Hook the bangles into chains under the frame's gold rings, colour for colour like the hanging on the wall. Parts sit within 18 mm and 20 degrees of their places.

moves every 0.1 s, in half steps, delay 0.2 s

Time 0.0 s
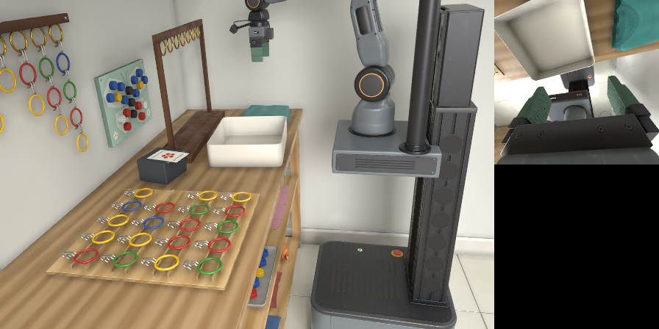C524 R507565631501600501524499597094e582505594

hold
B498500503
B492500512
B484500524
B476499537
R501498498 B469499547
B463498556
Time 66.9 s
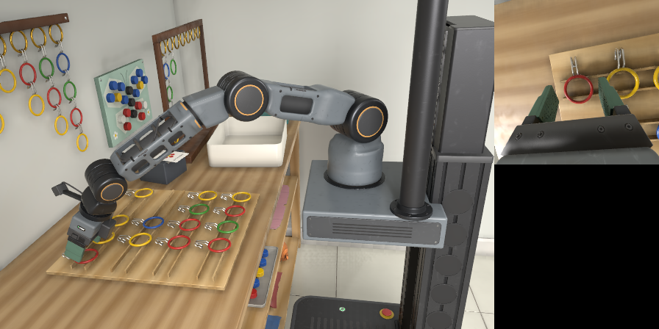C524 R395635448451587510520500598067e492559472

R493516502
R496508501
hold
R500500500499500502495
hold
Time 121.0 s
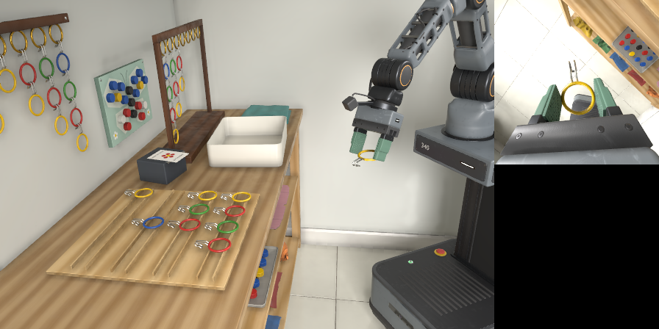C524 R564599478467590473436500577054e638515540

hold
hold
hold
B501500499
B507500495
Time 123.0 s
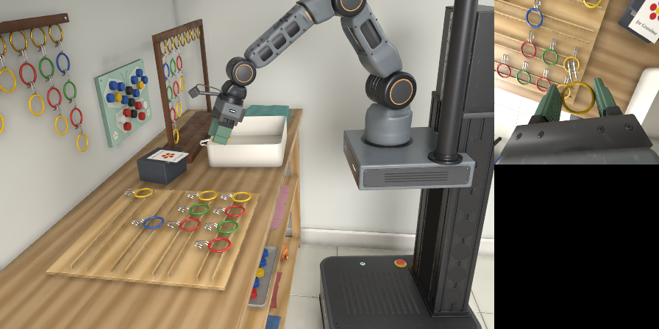C524 R463600528459591489474500597054e553515554

R503498499 B535498474
B526498481
B517498489
R501498496
hold
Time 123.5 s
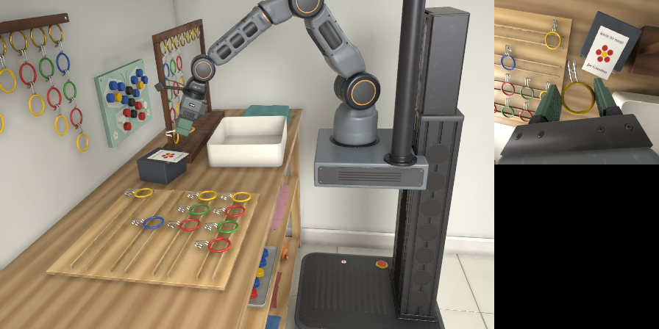C524 R440600548458591494486500599054e535515562

R503498499
hold
hold
hold
hold
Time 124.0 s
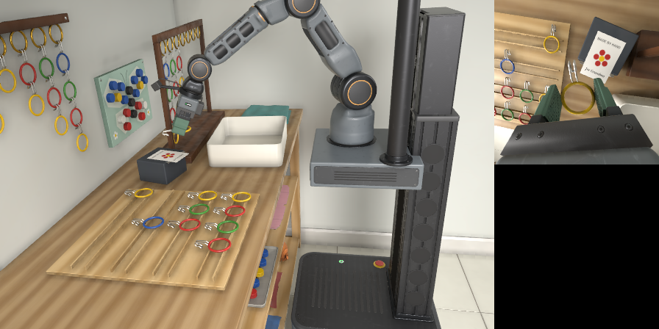C524 R439600547458591494485500599054e535515562

hold
hold
hold
R501490522 B500500500
R503480547
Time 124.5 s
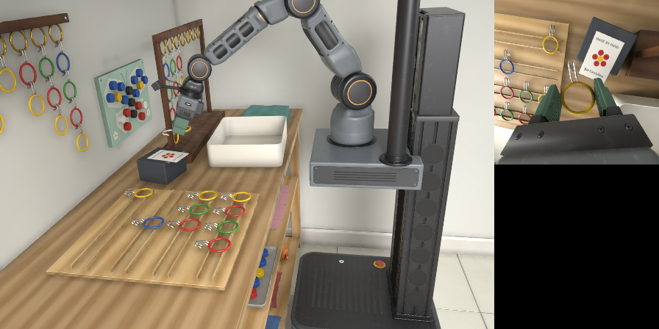C524 R439599548458591494486500599054e535515562

R507468572497500503500
R510460588496500507500
R517452594493500515500
R523448594492502523500
R528446592493504527500
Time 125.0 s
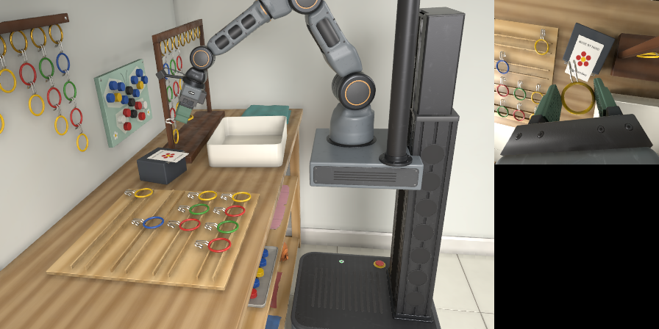C524 R441592565455589491485503599054e542511569

R532446591493506527500
R535444590494508530500
R538442589498510531500
R538444589500512532500
R535446590501514534500
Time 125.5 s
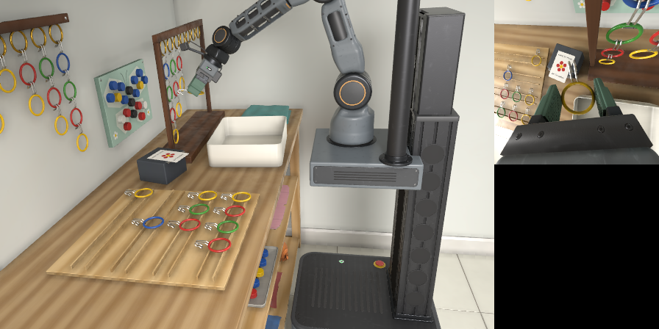C524 R450576590432572488489506599054e559505573

R529450590501514534500
R519454587501512534500
R504460582500510536500
R493464578498508537500
R484466577500506538500
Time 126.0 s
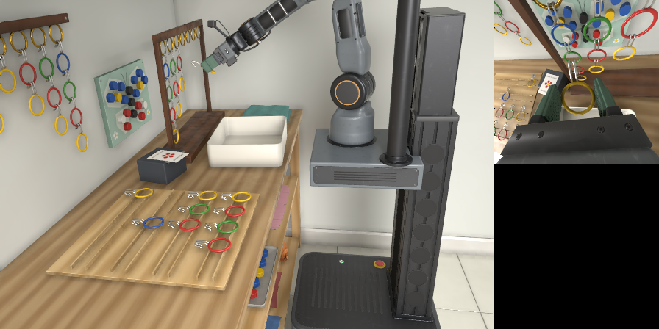C524 R457562614412547496498505600054e566504574

R480470578502506539500
R478472577502508537500
R477474579504510537500
R479478580507512536500
R479482580507512534500
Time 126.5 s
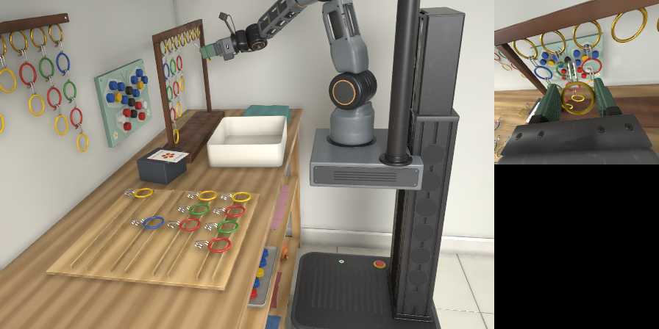C524 R453553635401513502503504600054e557508585

R476486572507512530500
R469492561506512525500
R469496540503508516500
R475498519502504507500
R485498506
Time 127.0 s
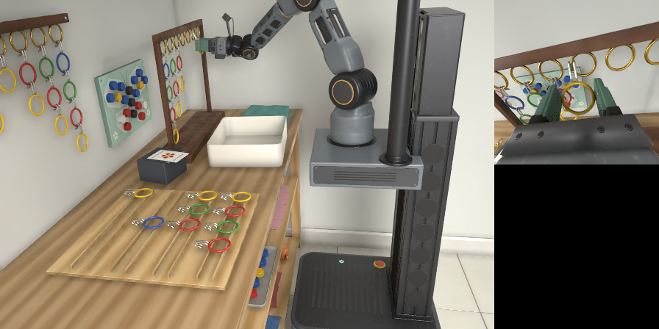C524 R446550655402484513513500599054e546515597

R494502500
hold
hold
hold
hold
R491508501499500502500
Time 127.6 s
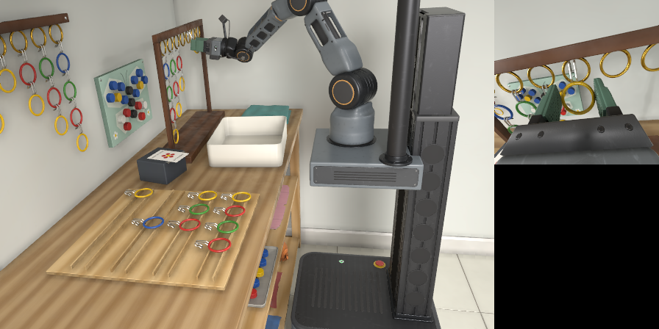C524 R443549656403482514514500599054e545516598

R482518504
R475526506
R473526504
R480524502
R487520502
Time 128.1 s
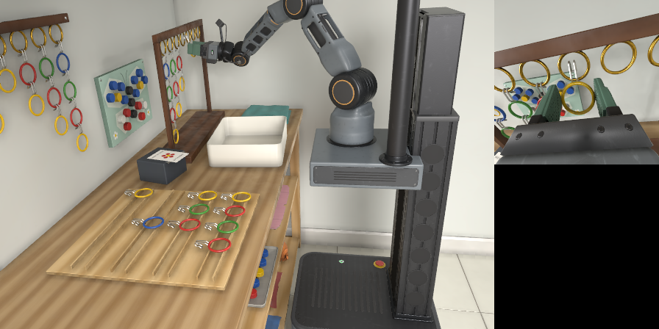C524 R438554657403482514514500599054e540520601

R496520501
R500518500500500500513
R503514499
R503508499
R502504501
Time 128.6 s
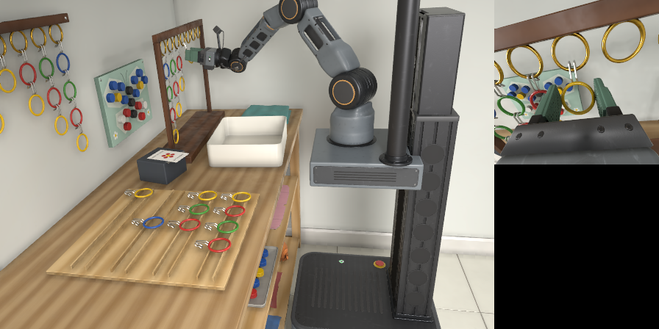C524 R437559657403481514514500599054e538522602

hold
hold
hold
hold
hold
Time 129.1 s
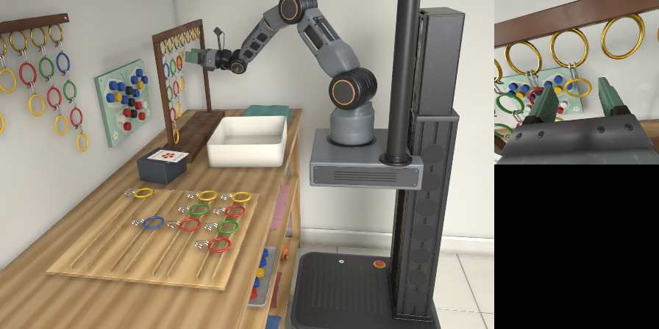C524 R437560657403482514514500599067e538522602

hold
R523500495
R550500489499500497500
R575496473497498490500
R585496455496494486500
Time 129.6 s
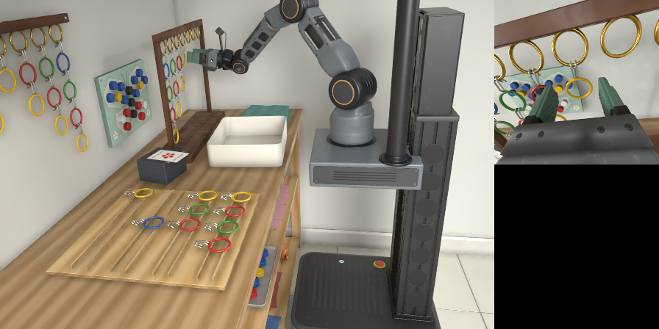C524 R442560656403482514514501599067e541520601

R582500433493490478500
R571506416491488471500
R558508404490488467500
R548510396490486467500
R537512392488486466500
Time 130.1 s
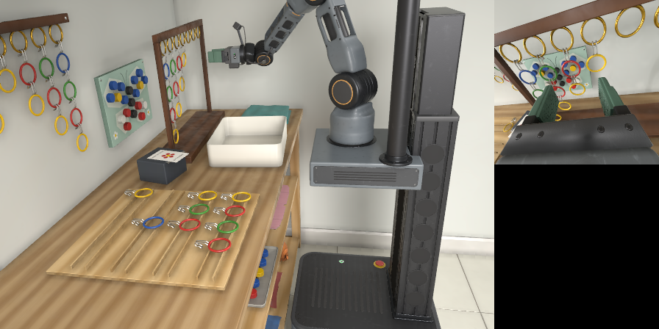C524 R464561634400508505506506600067e559507585

R527512389488486466500
R521512387491486465500
R518512386493486466500
R513514386494488468500
R507516386493488470500
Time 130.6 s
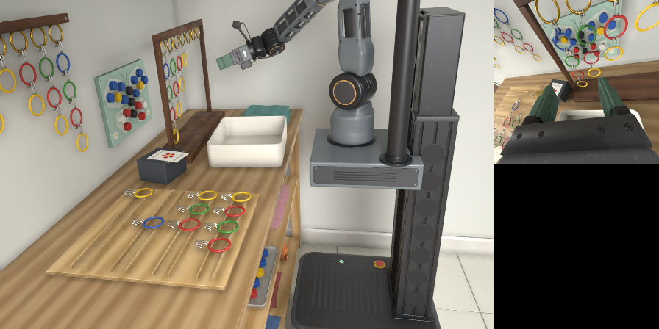C524 R470564607407535493497514599067e576503567

R502518387495488471500
R500522388495488471500
R497526389494486473500
R495528389496486475500
R497532389498486476500
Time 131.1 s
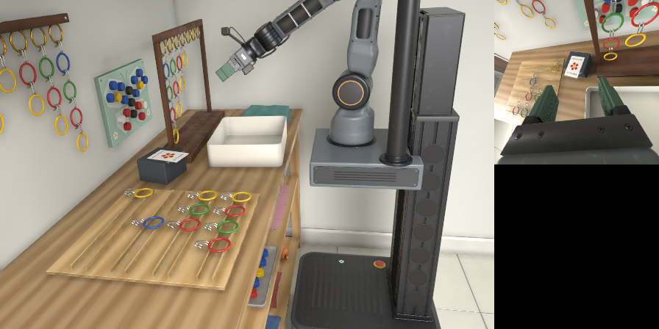C524 R471570576421559481491520598067e584504565

R500534388497486478500
R503534391497488478500
R506534390499488478500
R506534390501488479500
R504534389501490477500
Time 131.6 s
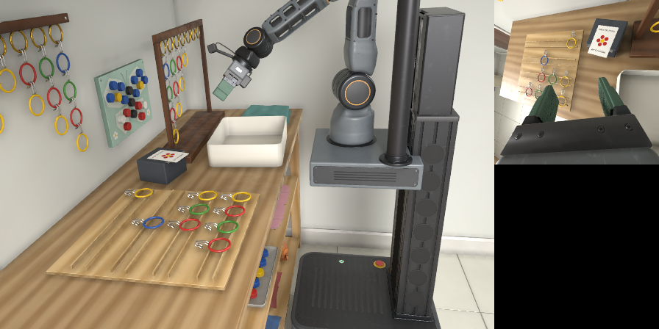C524 R472580544440575472485524596067e578503568

R499534390502494475500
R495534391502496475500
R492536392503500478500
R492540394507502479500
R492542394508504482500
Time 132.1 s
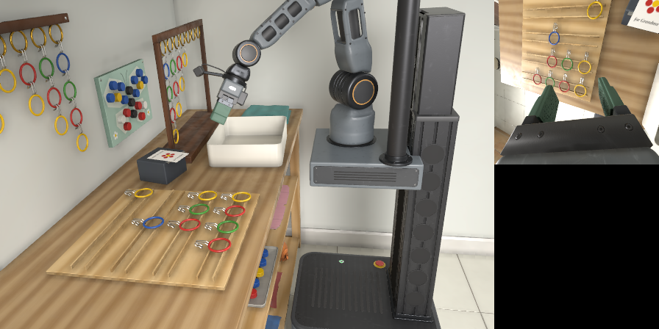C524 R471589518457586473487524596067e561505561

R491542396511506485500
R494544399512508489500
R498548400513512494500
R504550402514512496500
R505552405515514501500
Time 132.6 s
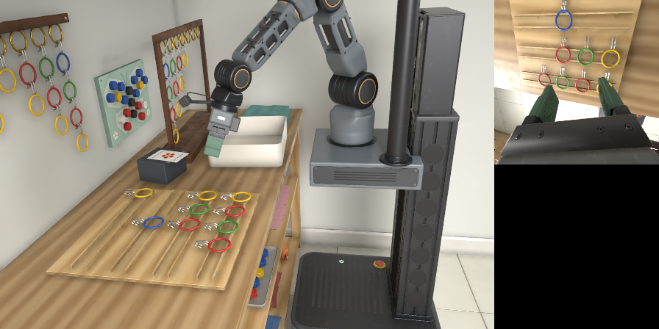C524 R470602487466593488499512599067e545514543

R508554408513514506500
R512556409511514510500
R513560412509516511500
R516562417508516513500
R516560429506514515500
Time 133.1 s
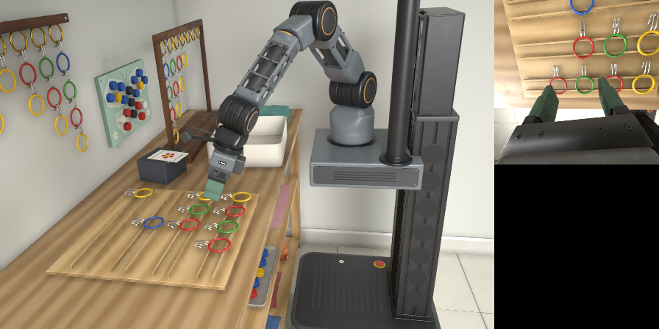C524 R473618462459591505513501599067e538530521

R510554444503510516500
R503544467501506511500
R499532485499504504500
R497514495499502502500
hold
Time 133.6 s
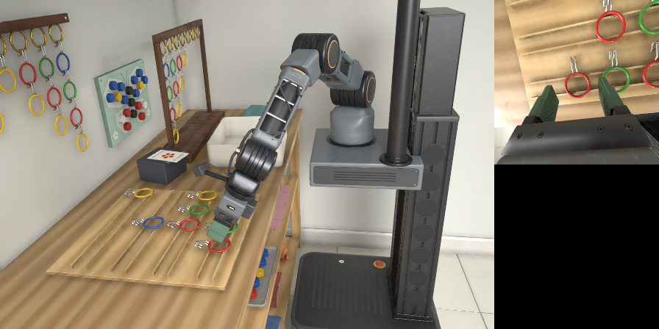C524 R474630451451587510521500598067e538545509

hold
hold
hold
R495514503
R490528503
R486532504
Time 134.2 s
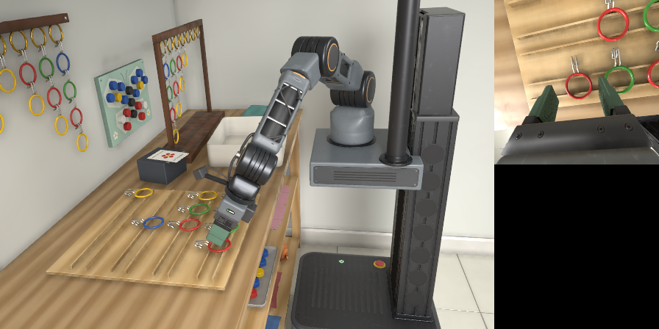C524 R474631451451586510520500598067e538546509

R488528504500500500495
R492522504
R496516501
R496508499
R497504501
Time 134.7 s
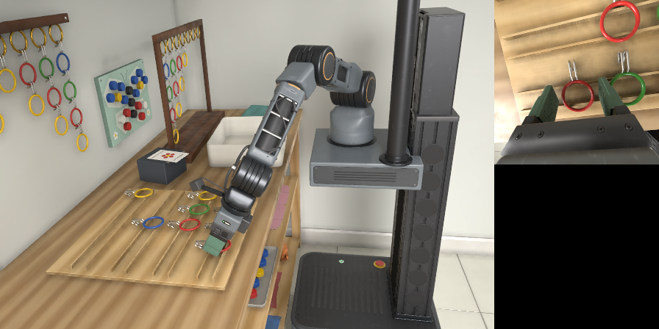C524 R471638452451586511521500598066e535551508

R499502502498500499495
hold
R500498500500500500495
hold
R500500500500500500495
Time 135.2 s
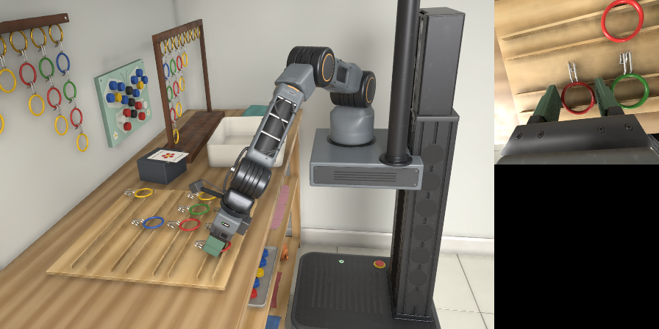C524 R471638452451587510521500598055e535551508

hold
hold
hold
R500476500
R499448504500498500500
R496424518499496497500
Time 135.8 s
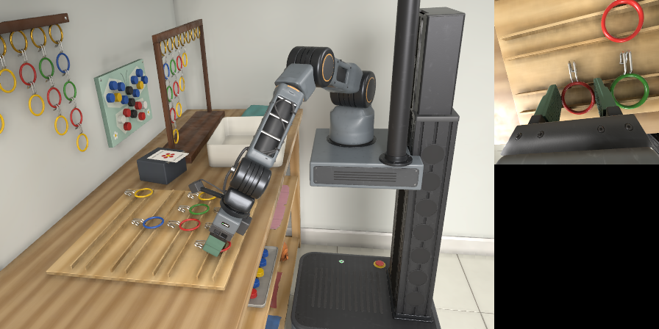C524 R471637452451587510520500598054e535550508

R492412537497494497500
R490410556493492496500
R491416569491490495500
R492426580491488495500
R494434587491488495500
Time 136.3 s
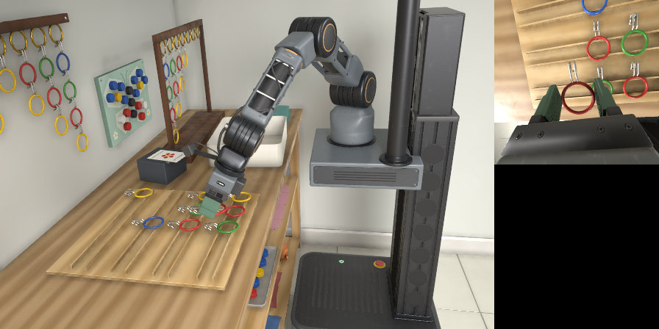C524 R469614463453588502514505599054e538530521

R494442591491488497500
R495446595491490497500
R494452599490490499500
R492456599489490501500
R491458601490490505500
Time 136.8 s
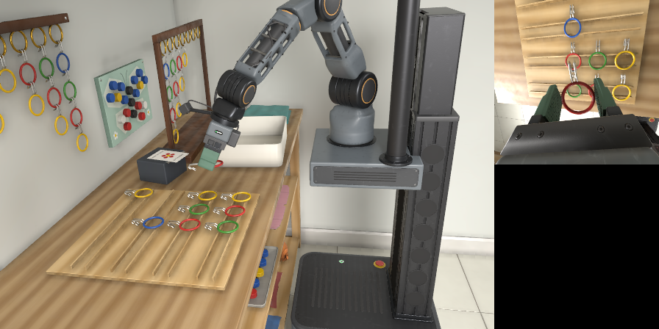C524 R467598489457589488502514599054e546513543

R491460602491492508500
R491462602492494510500
R493462603494496513500
R494462606495498515500
R494462606497500514500
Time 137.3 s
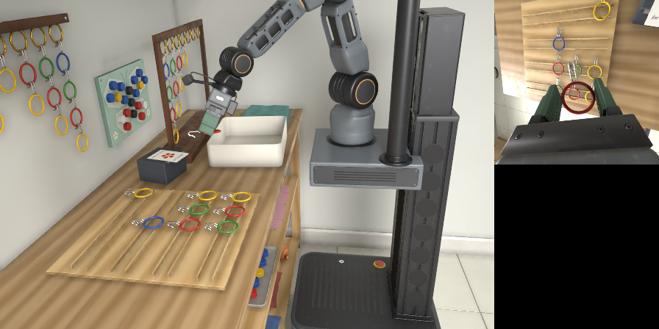C524 R465588517451584477494523597054e558506560

R496462606499502515500
R496460604501502517500
R498460607502504520500
R498462607504506520500
R499464608506508519500
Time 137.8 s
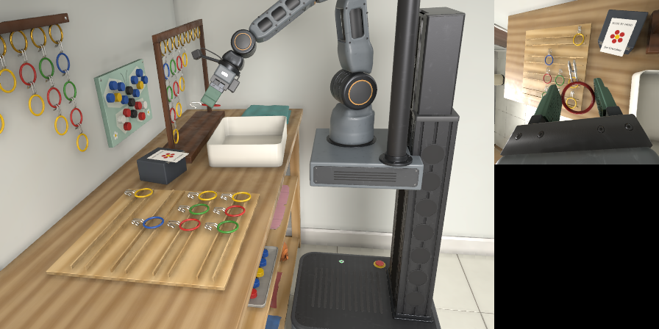C524 R464576549437574476491524597054e571503567

R499466608507510517500
R495468608507510517500
R491472609504508518500
R484474611502506518500
R478474609500506519500
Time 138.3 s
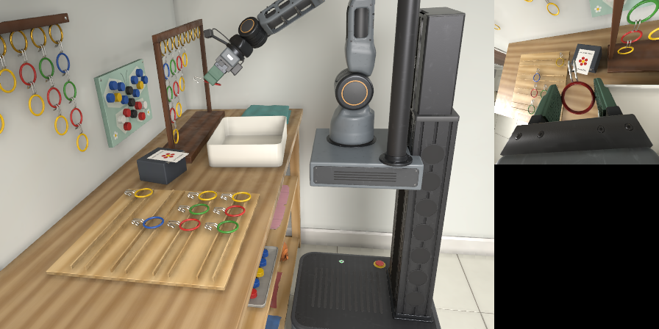C524 R463567575424563484495519598054e578503567

R470474606499506521500
R465474604499504523500
R463474604499504527500
R464474606500504530500
R470474608502506530500
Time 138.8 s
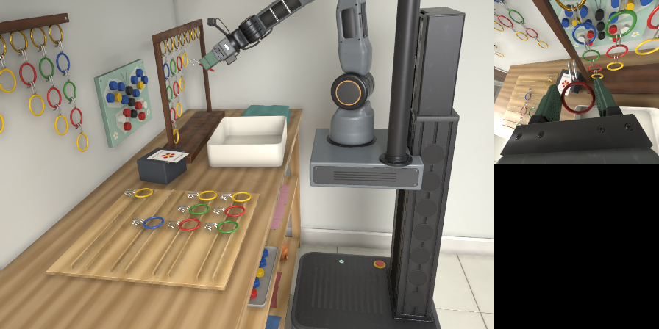C524 R455560605412546486495519598054e567504573

R474476609502508530500
R478478609504510531500
R482480610508510532500
R487480612511512531500
R493482614511514531500
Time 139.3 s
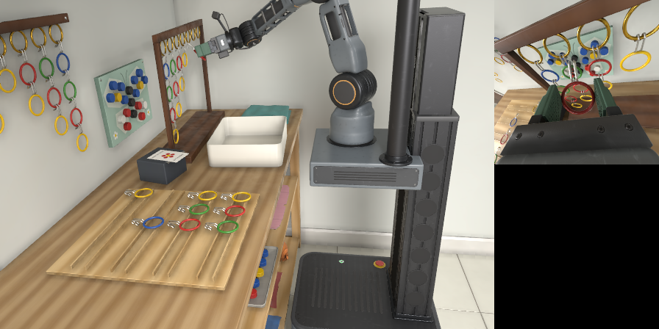C524 R449553635402518494497514599054e555508586

R498486613511516529500
R498490611513518530500
R498494599512516527500
R495498583510514520500
R488498555508510513500
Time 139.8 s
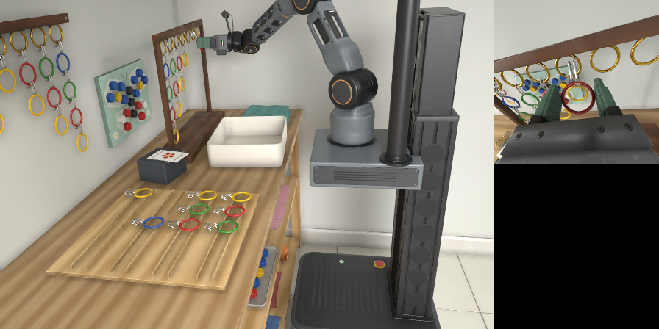C524 R448550665401490509508503600054e547517602

R483500530504506508500
R488500511
hold
R499498497500500500500
hold
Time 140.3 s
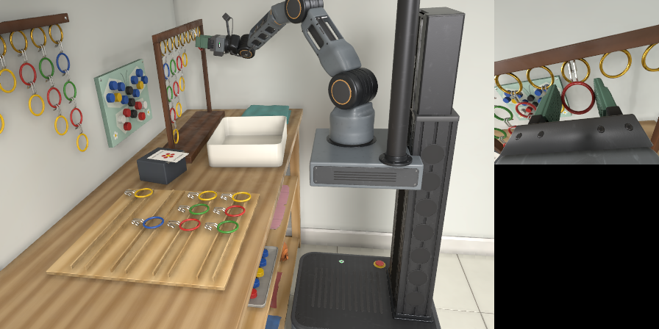C524 R446549674402483513514501599054e543522608

hold
hold
R493510502
R484520503
R475528504
R473528504
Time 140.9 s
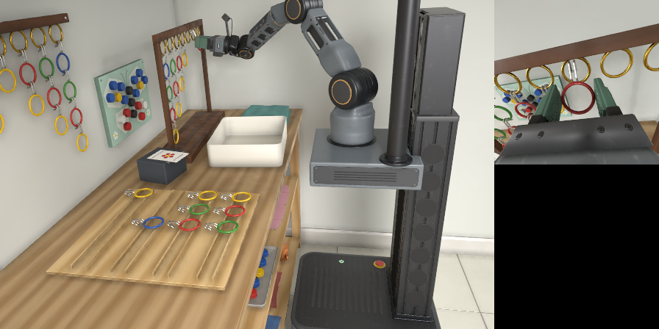C524 R444551674402483513514501599054e542524609

R478524501
R487520500
R496520501
R502518501500500500513
R503514499
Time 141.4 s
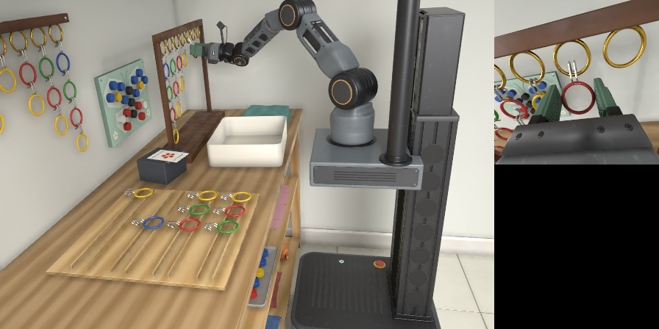C524 R439558675402483513514501599054e538528611

R503510499
hold
hold
hold
hold
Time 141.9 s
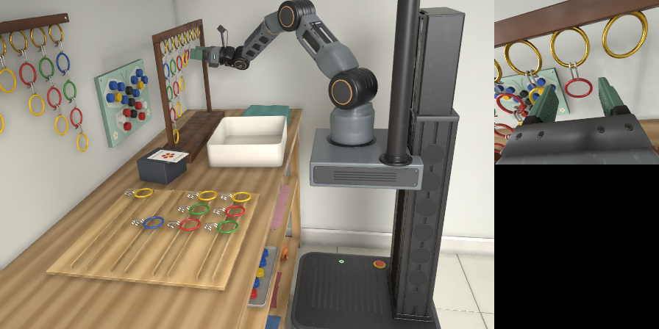C524 R439560675402483513514501599067e538529612

hold
hold
R522500497
R547500491
R570498475498500493500
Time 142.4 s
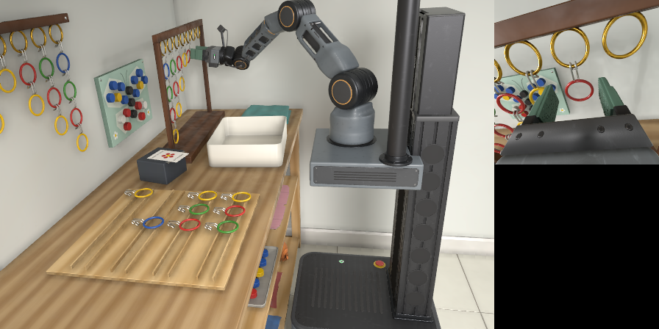C524 R441560674402483513514501599067e539528611

R577500454497496484500
R571504429493494477500
R555510411489492471500
R535516402488490466500
R518518398488488466500
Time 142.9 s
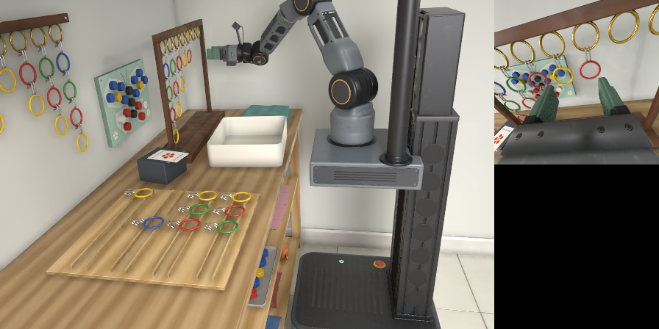C524 R460562657401503510510505599067e552514599

R502518395488488466500
R490518393489490465500
R479516394491492465500
R474516396493492466500
R469518399494492468500
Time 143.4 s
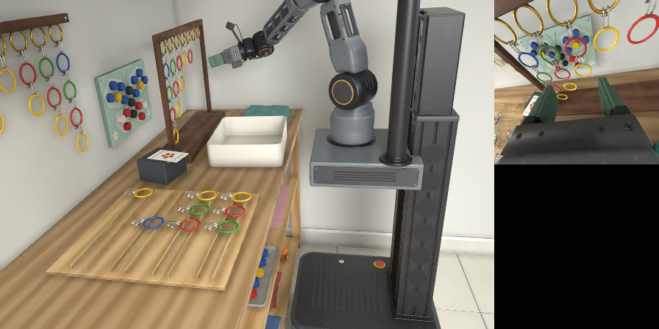C524 R459566631405532501504512599067e560506582

R466522400493494470500
R464526401493494472500
R463530403494492473500
R460534406496492475500
R460538406495494477500
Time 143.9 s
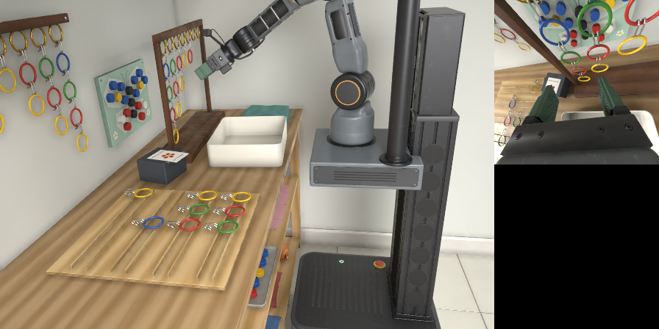C524 R449574601420559492502516599067e559505576

R462540407497494478500
R466540408499494478500
R466542408498496480500
R466544408498496482500
R463546409499496483500
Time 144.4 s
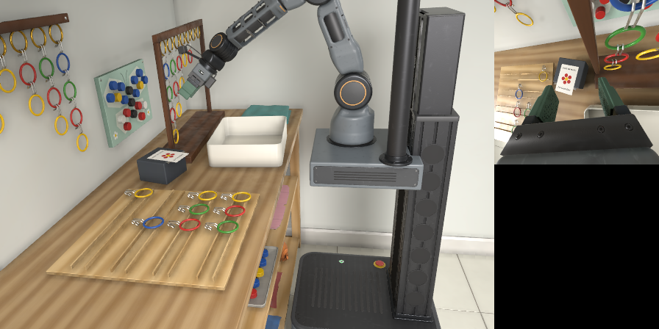C524 R440584578432573488501518598067e548508572

R462548413500498481500
R461552415500500481500
R461554417501502484500
R462558419505506485500
R464560420506508487500
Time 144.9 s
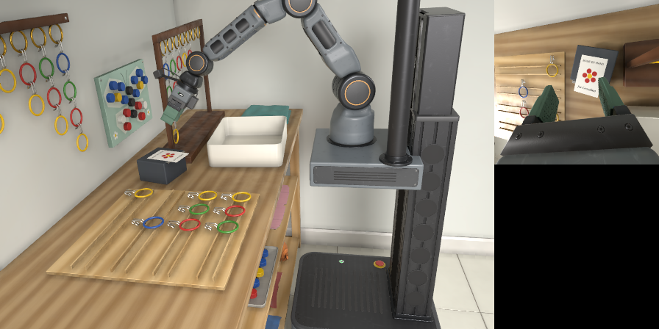C524 R428600552447584489504515599067e531517565

R465562423510508491500
R466564425511510493500
R467568428511512498500
R468568432510512501500
R472564444509510503500
